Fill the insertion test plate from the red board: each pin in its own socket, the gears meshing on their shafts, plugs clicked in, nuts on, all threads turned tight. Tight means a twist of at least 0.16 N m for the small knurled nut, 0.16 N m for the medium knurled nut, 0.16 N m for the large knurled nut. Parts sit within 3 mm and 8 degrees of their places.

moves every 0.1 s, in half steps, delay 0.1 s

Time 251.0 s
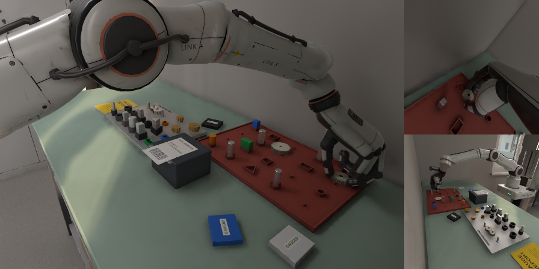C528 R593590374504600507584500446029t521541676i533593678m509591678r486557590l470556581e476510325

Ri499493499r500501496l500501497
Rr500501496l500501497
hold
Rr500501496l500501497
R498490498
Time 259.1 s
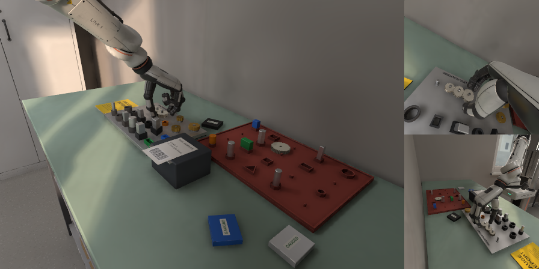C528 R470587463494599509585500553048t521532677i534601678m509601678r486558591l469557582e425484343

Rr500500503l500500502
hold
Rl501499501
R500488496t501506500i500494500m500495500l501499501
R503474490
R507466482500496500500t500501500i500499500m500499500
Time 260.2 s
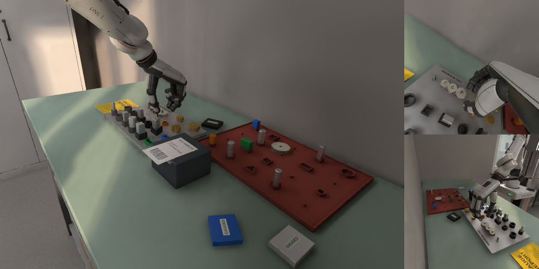C528 R472581457493600507573500569032t522541676i534593678m509594677r486557592l470556583e427478336

R507494490500470500500i500502500r500500502l500500501
R505496490500470500500m500501501
R507496490500472500500
R507496488500474500500
R505494488502476500500
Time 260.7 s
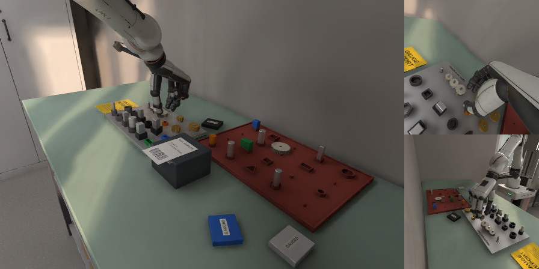C528 R473581455493600504553500585036t521538677i534595678m509595678r486557594l470556584e430477334

R505496488502474500500
R505498486500474500500
R507498486500474500500
R505496486500474500500
R507498484500474500500
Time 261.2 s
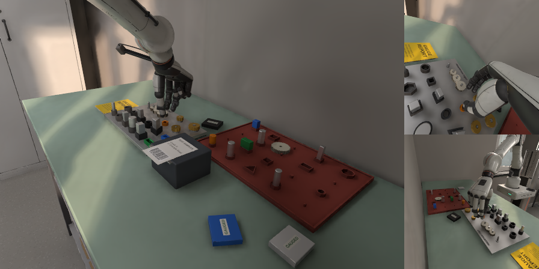C528 R475581452494600502531500595036t521538677i534595678m509595678r486557594l470556584e433477332

R507498484500472500500
R509498483500470500500
R509498481500468500500
R509500479500466500500
R509500479500464500500
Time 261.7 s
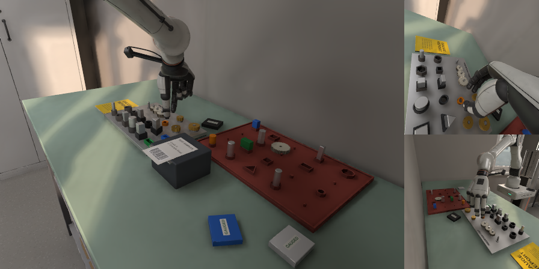C528 R477581448496600500503500600036t521538677i534595678m509595678r486557594l470556584e437478331

R509498481500464500500
R509498479500464500500
R509500479500466500500
R511500479500466500500
R509500479500466500500
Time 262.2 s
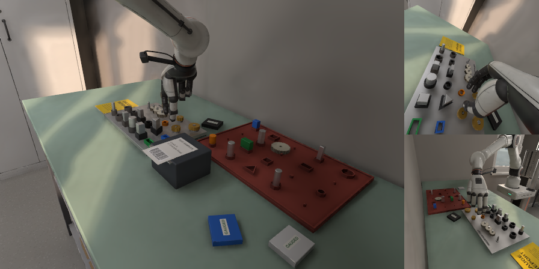C528 R480581443498600499470500595036t521538677i534595678m509595678r486557594l470556584e443481332

R509500479500466500500
R509498479500464500500
R509500479500464500500
R507500480498466500500
R507500482498466500500
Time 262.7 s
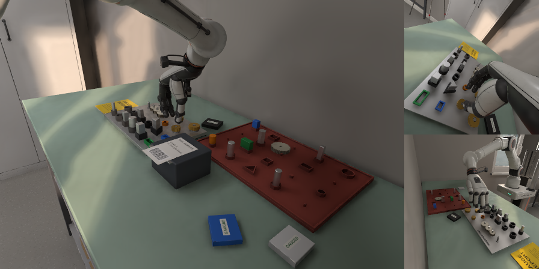C528 R482581438500600500438500578036t521538677i534595678m509595678r486557594l470556584e450489335

R505500484500466500500
R505500486500466500500
R503500488498466500500
R505504486498474500500
R507510480498488500500
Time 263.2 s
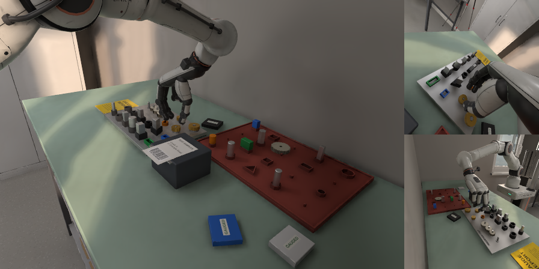C528 R483581436501600501418500557036t521538677i534595678m509595678r486557594l470556584e453496339

R507510478
hold
hold
R500498498
hold
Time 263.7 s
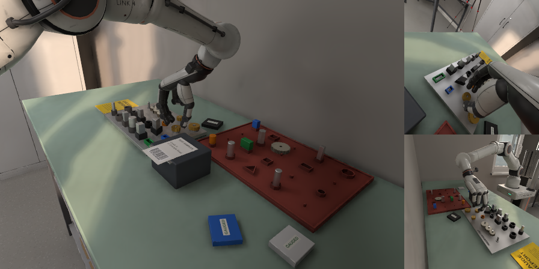C528 R485583433501600500416500555036t521538677i534595678m509595678r486557594l470556584e454497339

R500504498
R502514498
R502520498
R502520498
R500514498
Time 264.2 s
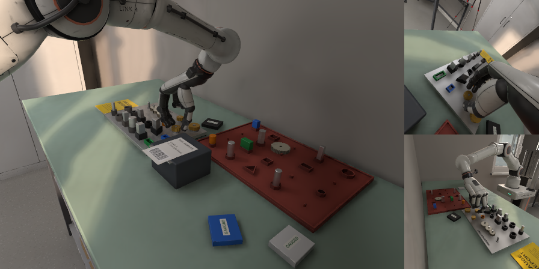C528 R485587433500600500416501555036t521538677i534595678m509595678r486557594l470556584e455499339

hold
hold
hold
Rt500505500i500496500m500495500
hold
Rt500505500i500496500m500495500
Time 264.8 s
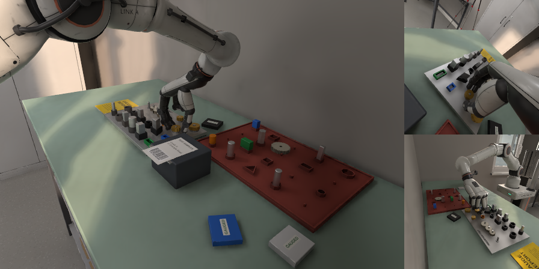C528 R485588433501600500416501555033t521539677i534594678m509593678r486557594l470556584e455499340

Rt500504500i500496500m500495500
Rt500504500i500496500m500498500
Rt500504500i500501500m500500499
Rt500504499i499498499m500496498r500500499
Rt501513496i499492498m499491497r500500496l500500497
Rt502522492i498487496m499486495l501500496
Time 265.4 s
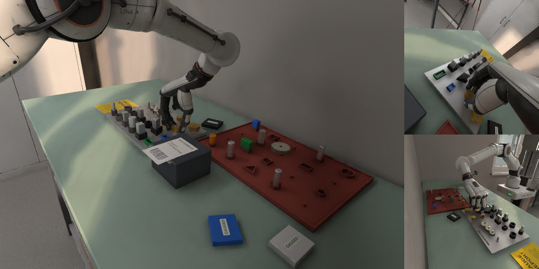C528 R485588433500600500416501555022t522546677i534590678m509589678r486557593l470556584e455499340

Rt502525491i498486496m499486494r500500496l501501496
Rm499486495r500500496l501501496
Rr500500496
Rr500501496l501501497
Rr500501496l500501497
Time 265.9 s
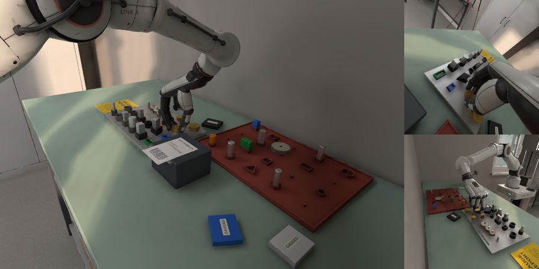C528 R485588433500600500416500555019t521547676i534588678m508587678r486557587l470557578e455499340

hold
R500498496500508500500m500487494r500501496l500501497
R500498496500524500500
R500498496500538500500
R500498496500550500500r499502498l500501499
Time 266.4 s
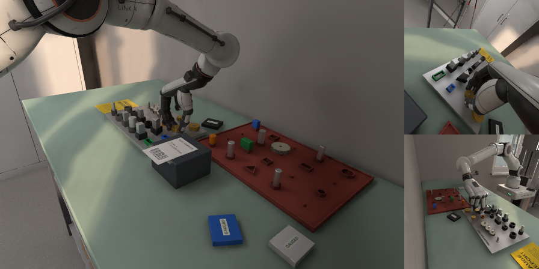C528 R485588433500600500421500561019t520547676i534588678m508587678r486559581l469558574e454497338

R500496498502558498500
R500496498502560498500
R500496498502554498500t507524492i497487496r500501499
R500496498500544498500
R500496498500530498500t510521493i497489496m500489495
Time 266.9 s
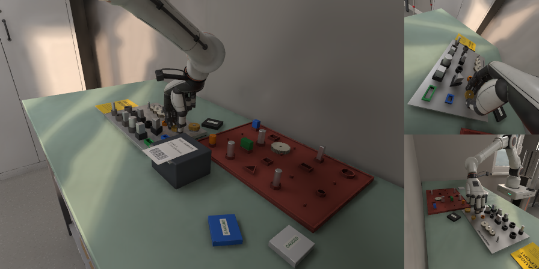C528 R485588433499600500460500592018t516548675i535588678m508586678r486560580l469560572e447482330

Rt511523493i497488496m500488496
R498496498502504498500t512524492i497487496m499488495
hold
Rt513525492
R498496498500510500500
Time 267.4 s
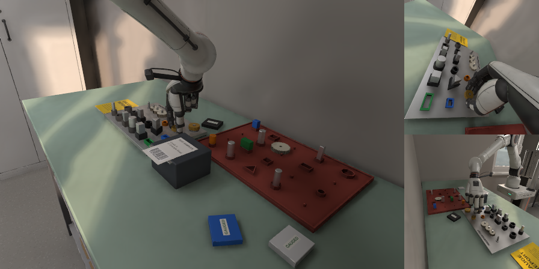C528 R485588433500600500473500596017t516548675i534588678m508585677r486561579l469560572e445479328

R498496496500528500500
R496496496500540498500t513525491i497485495m500491496
R496496496500542498500
R496496496500532500500
R496496498500516500500
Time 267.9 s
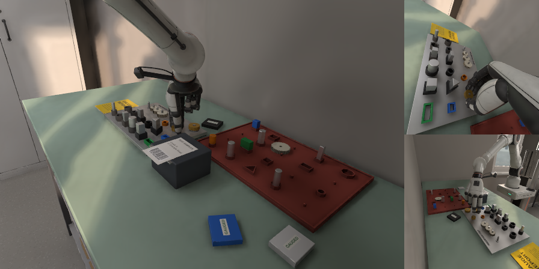C528 R485588433500600500500500600016t517548675i535588678m508584677r486561579l469560572e440474325

Rt515525491i496484494
hold
hold
R498496498500514500500
R496496498500524500500
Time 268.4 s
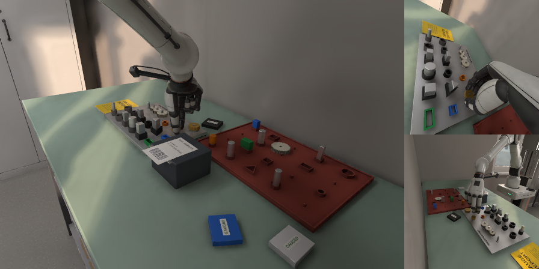C528 R485588433500600500503500600017t521548676i535588678m508584677r486561579l469560572e440474325

R496496498500518498500
R498496498
hold
hold
Rt506513496i498492497m500495498
Rt500501500i500500501m500499500
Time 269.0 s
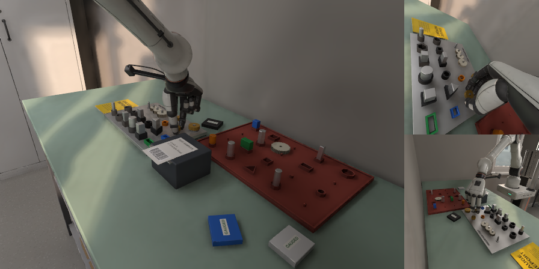C528 R484588433500600500513500599018t520547676i535588678m508585677r486561579l469560572e438472324

Rt500499500i500501500m500501500
Rt501499500i500502500m500501500
Rt501499499i500502499m500502499
Rt501498500i500502500m500503500
Rt501491500i499508500m500510500r500500504l501497503
Rt502486500i499513500m501515500r500498505l500498504
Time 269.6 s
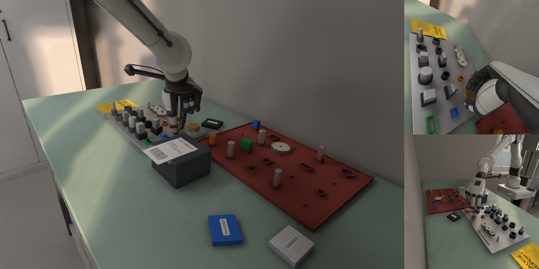C528 R484588433500600500514500599025t520544676i535591678m508589677r486561579l469560572e437472324

Rt501483500i499516500m501517500r500497510l501498508
Ri499510500l500499505
Rr500500505
Rr500500503l500500502
Rr500500503l501500502
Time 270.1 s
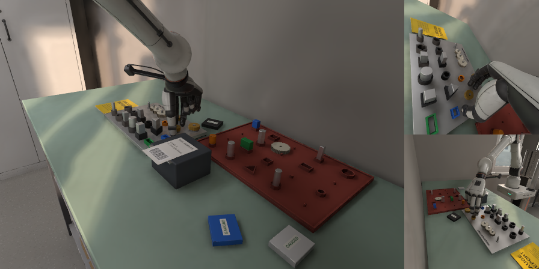C528 R484588433500600500514500599062t521525676i534608678m509608678r486558590l469556580e437472324

Rl501500502
Rr500500502l501500502
hold
Rl500499502
hold
R502490496
R504472496
